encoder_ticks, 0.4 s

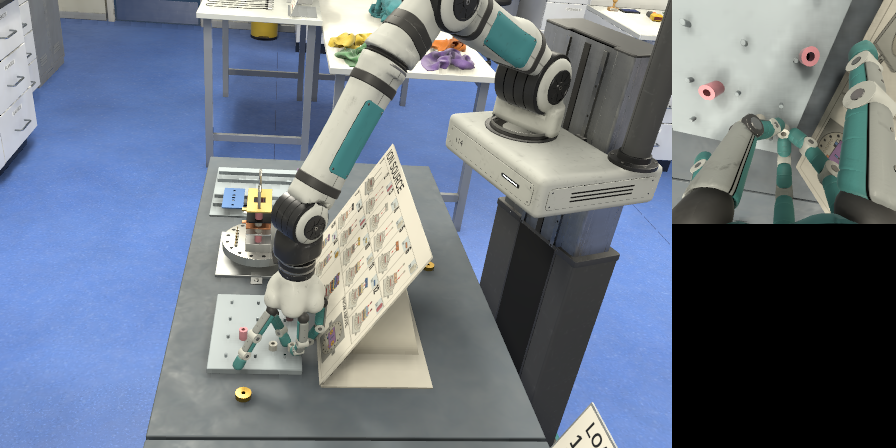R joints -19 54 93 0 33 -106, 594 183 29, 0 0 -100, -58 82 0, 10, tips 0 -12 147, 101 -33 139, 8 10 147, -8 12 146, -103 -33 138. Torso joints 803. Base. Camera 911 1027 793, -35 -79 -50, -93 37 8
1834,2657,3107,2048,2428,838,10,0,-12,147,101,-33,139,8,10,147,-8,12,146,-103,-33,138,803,0,0,2048

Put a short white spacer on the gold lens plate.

1852,2569,3153,2047,2470,857,0,0,-4,142,94,-30,143,3,4,143,-4,6,142,-92,-30,144,803,0,0,2048
